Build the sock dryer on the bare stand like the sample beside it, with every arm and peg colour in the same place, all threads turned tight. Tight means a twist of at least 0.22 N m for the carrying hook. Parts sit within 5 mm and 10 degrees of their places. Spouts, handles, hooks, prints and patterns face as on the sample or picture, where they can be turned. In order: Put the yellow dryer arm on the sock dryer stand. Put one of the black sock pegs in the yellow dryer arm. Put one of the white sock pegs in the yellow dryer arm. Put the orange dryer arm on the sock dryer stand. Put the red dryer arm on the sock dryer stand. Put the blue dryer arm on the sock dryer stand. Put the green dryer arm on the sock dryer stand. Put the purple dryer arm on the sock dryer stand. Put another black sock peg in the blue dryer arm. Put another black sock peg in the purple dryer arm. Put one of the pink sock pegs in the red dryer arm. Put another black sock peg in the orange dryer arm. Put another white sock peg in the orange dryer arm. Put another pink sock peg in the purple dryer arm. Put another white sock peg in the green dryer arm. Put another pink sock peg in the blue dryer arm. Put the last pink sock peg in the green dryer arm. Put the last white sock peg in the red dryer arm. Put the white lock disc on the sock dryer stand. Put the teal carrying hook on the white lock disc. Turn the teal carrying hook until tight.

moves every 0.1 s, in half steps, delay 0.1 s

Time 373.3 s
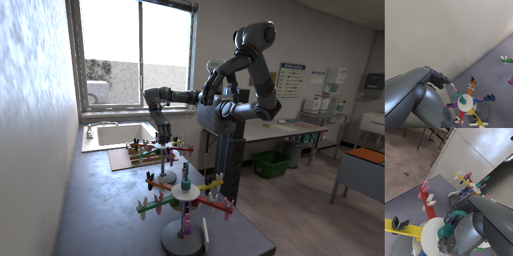C517 R469579465500600501555500416033t517523623i526572625m506573625r485575621e458541571 L524520396501600501590499544096t517513622i529394623m506393625r482393621e586533456

Rt500503500i500496500m500497500r500497500
Rt500509500i499490500m500491500r501491500
Rt500504500i500495500m500496500r501493500
Rt500511498i500494499m500497499r501493500
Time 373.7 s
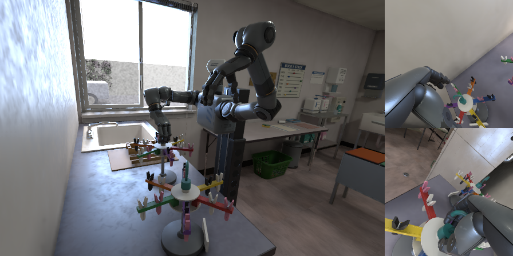C517 R469579465500600500555500416026t517525624i525567625m506568625r485569621e458541571 L524520396501600501590499544096t517513622i529394623m506393625r482393621e586533456

Rt502523493i499488496m500495498r500495500
Rt504536485i498480493m500490496
Rt505536484i498479492m500491496
Rt505536483i498477491m500490496r500498500 L502500499
